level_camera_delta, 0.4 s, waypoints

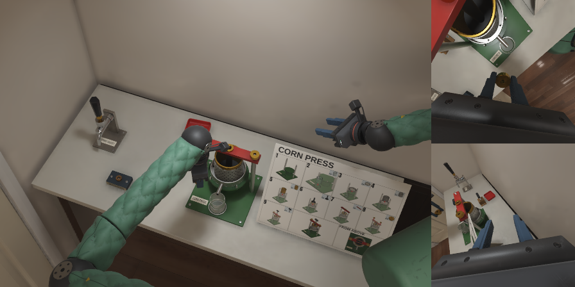R 325 1345 999, -60 57 57, 69 1 72, 44. L -62 1462 884, 1 100 0, 15 0 -99, 29. Base. Camera 2482, -1 82 57, 100 1 0

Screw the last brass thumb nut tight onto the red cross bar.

R501500500500500500500 L512434561501499501487 B500500500
